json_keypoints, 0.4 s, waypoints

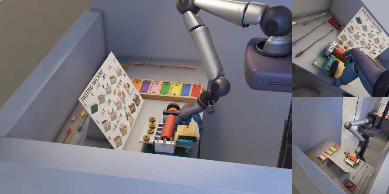R 350 91 121, 0 0 -100, 100 2 0, 60, tips 15 -5 124, 15 98 125, 6 43 74, -10 41 66, -22 39 59. Base. Camera 221 1437 1156, 18 -82 -54, -98 -20 -3
{"arm": {"points": [350.2, 90.9, 240.7, 310.1, 89.8, 120.7, 390.2, 91.4, 120.6], "thumb": [15.5, -4.5, 123.9], "index": [15.2, 98.3, 125.4], "middle": [6.5, 43.0, 74.1], "ring": [-9.9, 40.7, 65.5], "little": [-21.6, 39.4, 59.1]}, "base": [0.0, 0.0, 0.000]}

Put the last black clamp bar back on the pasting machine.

{"arm": {"points": [351.7, 90.9, 206.0, 311.3, 89.9, 86.1, 391.9, 91.5, 86.0], "thumb": [15.6, -4.6, 123.9], "index": [15.3, 98.3, 125.3], "middle": [6.5, 43.1, 74.2], "ring": [-9.9, 40.3, 64.9], "little": [-21.7, 39.5, 59.2]}, "base": [0.0, 0.1, 0.000]}
